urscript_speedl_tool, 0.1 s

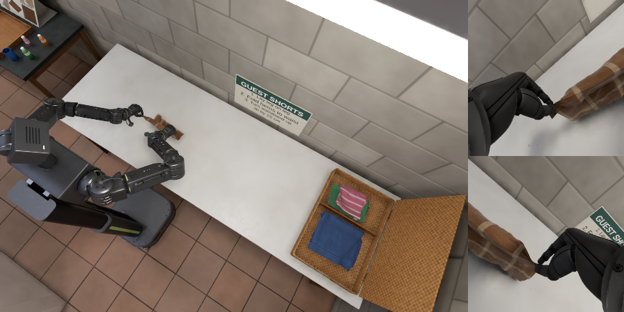R -346 1438 676, 8 98 20, 52 -21 83, 2, tips 13 22 104, 16 34 102, 5 38 53, -8 36 47, -18 35 43. L -541 1436 799, 15 98 16, -52 22 -83, 0, tips 14 -28 105, 15 -40 104, 5 -38 53, -9 -36 47, -18 -35 42. Base. Camera 1583, 3 94 34, 100 -3 0

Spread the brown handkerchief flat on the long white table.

speedl(in_tool([-0.003, -0.097, 0.058, 0.00, 0.00, 0.00]), a=5) # right
rq_move(255) # right
set_thumb([0.000, 0.000, 0.000]) # right
set_index([0.000, 0.000, 0.000]) # right
set_middle([0.000, 0.000, 0.000]) # right
set_ring([0.000, 0.000, 0.000]) # right
set_little([0.000, 0.000, 0.000]) # right
speedl(in_tool([0.002, 0.096, 0.054, 0.00, 0.00, 0.00]), a=5) # left
rq_move(254) # left
set_thumb([0.000, 0.000, 0.000]) # left
set_index([0.000, 0.000, 0.000]) # left
set_middle([0.000, 0.000, 0.000]) # left
set_ring([0.000, 0.000, 0.000]) # left
set_little([0.000, 0.000, 0.000]) # left
set_base([0.000, 0.000, 0.00])
